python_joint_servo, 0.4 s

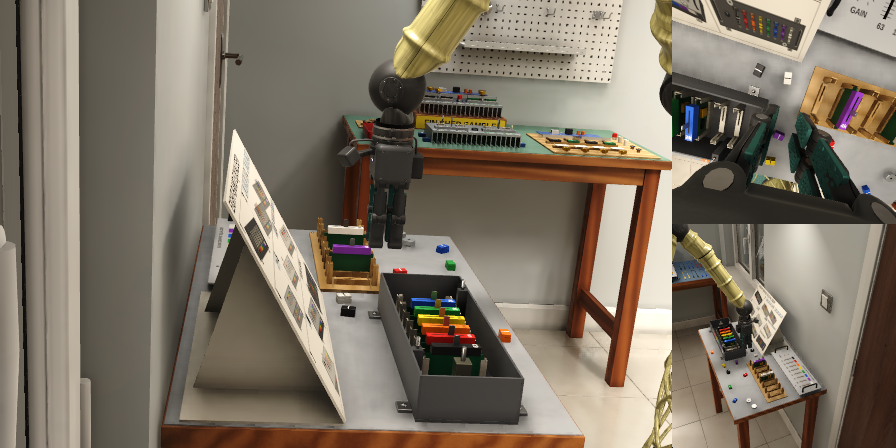R joints 140 9 -42 119 41 -31 -21, 509 -583 108, 0 0 -100, -81 -59 0, 25. Torso joints 602. Camera 1751 52 517, -83 -48 -28, -52 85 7
arm.servo_j([2.448, 0.161, -0.729, 2.083, 0.712, -0.539, -0.369])
arm.gripper.move(0.025)
torso.move(0.602)

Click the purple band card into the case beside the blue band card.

arm.servo_j([2.470, 0.284, -0.840, 2.040, 0.652, -0.541, -0.465])
